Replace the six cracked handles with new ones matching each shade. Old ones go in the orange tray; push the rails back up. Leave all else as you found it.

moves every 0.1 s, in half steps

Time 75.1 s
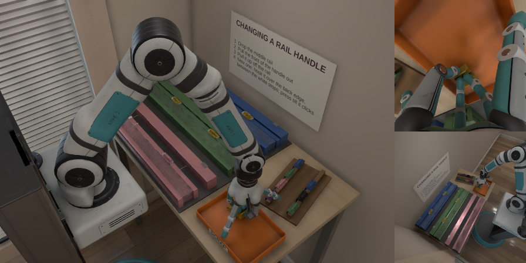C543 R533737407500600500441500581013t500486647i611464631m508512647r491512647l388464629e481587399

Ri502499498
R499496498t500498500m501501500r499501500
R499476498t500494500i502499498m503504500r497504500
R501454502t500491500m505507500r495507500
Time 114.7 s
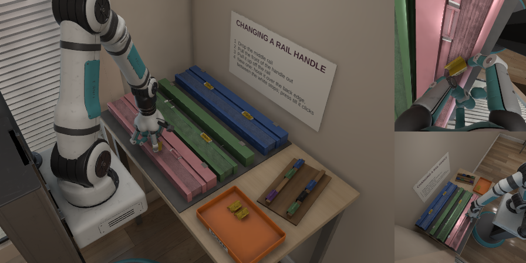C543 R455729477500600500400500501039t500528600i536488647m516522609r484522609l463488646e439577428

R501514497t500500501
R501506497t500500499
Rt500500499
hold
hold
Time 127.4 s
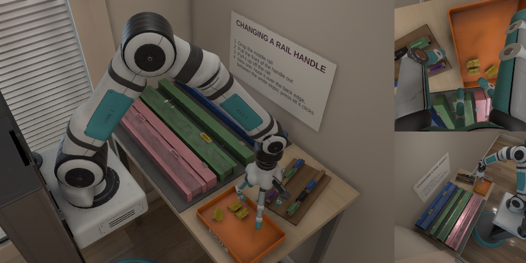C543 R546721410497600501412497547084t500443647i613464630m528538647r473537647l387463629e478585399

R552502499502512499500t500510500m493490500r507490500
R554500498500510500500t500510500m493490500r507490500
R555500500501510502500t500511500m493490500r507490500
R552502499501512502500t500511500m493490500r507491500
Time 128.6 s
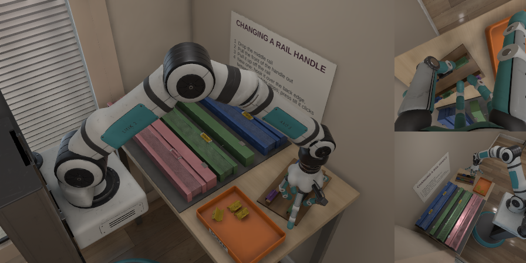C543 R574724410496600503424494565034t500471646i610464632m514519646r486519647l390464632e495601399

Rr499500500
Rt500505498i503499498m498497499r502496498l498499498
Rt500502500i502499498m500501500r499500500l496499496
Ri504499496l497499497
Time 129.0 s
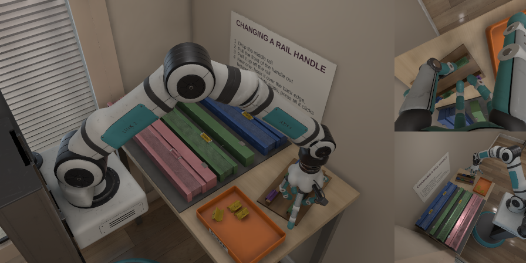C543 R574724410496600503424495565030t500475646i610465632m513518646r487518646l390464632e495601399

Rr499502501
Ri502499498
R497502499t500501500m500499500r501499500l498499498
R497522499t500505500m498496500r503496500
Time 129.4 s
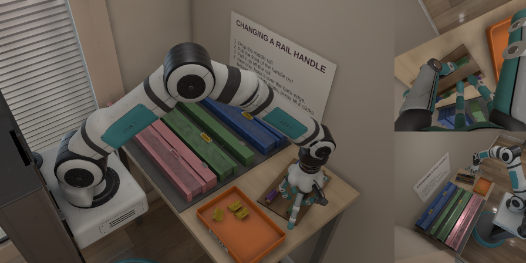C543 R574725410496600503424495565032t500475647i613463629m514520646r486519647l389464631e495601399

R494542499
R496546501t500505500m497496500r503496500
R497536499t500505500m497496500r503495500
R499522498t500505500m497496500r503495500
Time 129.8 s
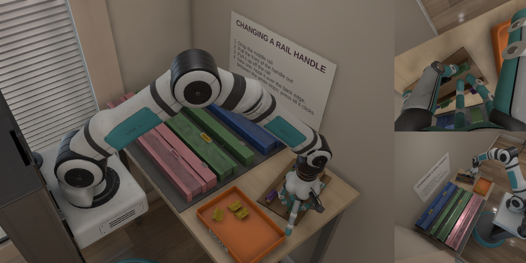C543 R574734410496600503424494565021t500482647i613463629m511516647r489515647l388463630e499605399

R499512498t500505500m497496500r504495500
R497504499t500505500m497496500r504495500
Rt500505500m497496500r504495500
Rt500505500m497496500r504495500
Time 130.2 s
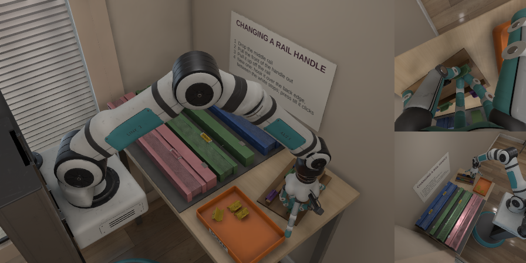C543 R574735410496600504424495565009t500488647i613463629m508511647r493509647l388463630e499606399

Rt500505500m497495500r505494501
Rt500501500m496495500r505494501
Rt500500499m495494501r503497500
Rt500505498m494494500r503496497
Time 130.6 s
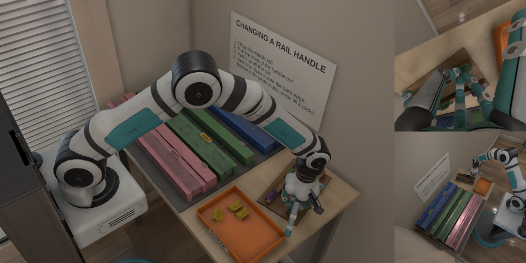C543 R574735410496600504424495565003t500489648i613463629m508507649r495505650l388463630e499606399

Rt500511495i496501503m493494494r506493494l501501501
Rt500515492i494502505m492492490r509489491l504502504
Rt500516490i494502505m491491489r511488490l507502506
R496500501t500514491i494502505r510487491l507502506
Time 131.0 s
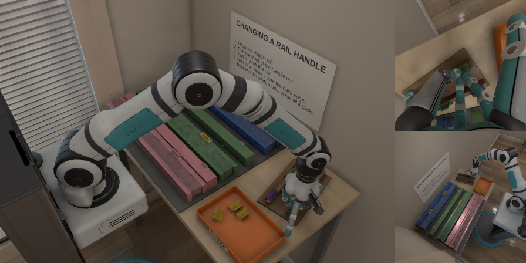C543 R574735410496600504424495565001t500491647i608465633m507507648r495506649l392465634e499606399

R494490502i494502505r509487491l507502505
R494472502i494502505l505502504
R496456501i494502504l504501503
R497448499i494502504r509487491l504501503
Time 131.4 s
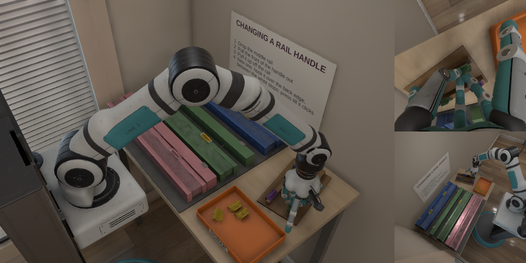C543 R573730410496600503424495565001t500492647i601467638m507507647r495506649l398467639e497603399

R497452499i494502504l502501501
R497470499i493502504
hold
hold
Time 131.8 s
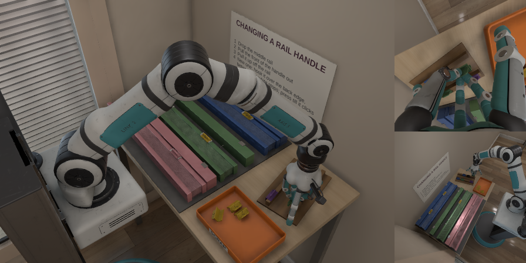C543 R573724410496600503424495565001t500492647i594469643m507507647r495506649l404469643e494600399

R483490521500508500500i496502502r508486491
R462480544500520500500
R444478568499528498500
R435482579499532498500
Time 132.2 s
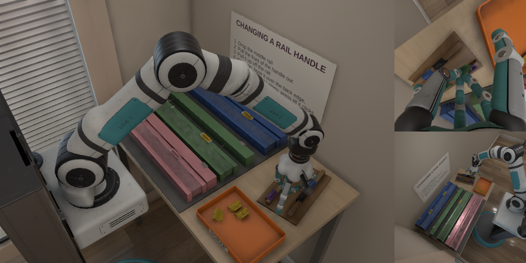C543 R567721419497600503433495574001t500492647i590471645m507507647r495506649l405469643e489595403

R430486587500532500500
R428488588500534500500
R428490588500534500500
R427490586500534500500
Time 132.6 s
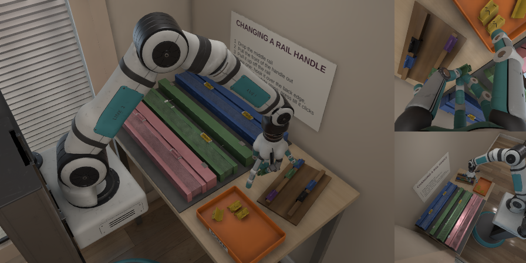C543 R551718438498600503453496588001t500492647i590471645m507507647r495506649l405470643e480589410

R429492585501534502500
R429492585501534502500
R430494587502534499500t500512493i499500500m491489492
R427496586502534499500
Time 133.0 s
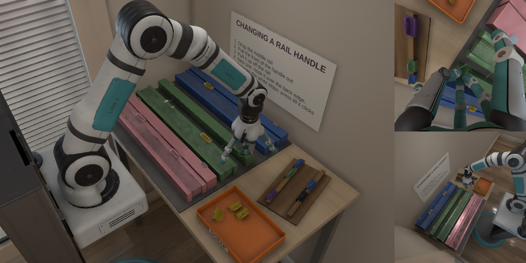C543 R536717457500600504477497597001t500492647i590471645m507507647r495506649l405470643e471585417

R429496585503534501500
R429496585503532501500
R430496587503532501500
R429496585500534500500
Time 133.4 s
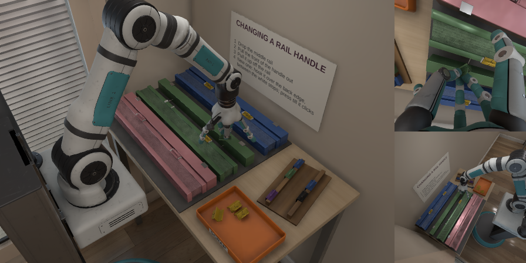C543 R520717476501600504502496600001t500492647i589471645m507507647r495506649l405470643e464584424

R431498584500534500500
R431498584503534501500
R430498587504534499500
R429498585503534501500
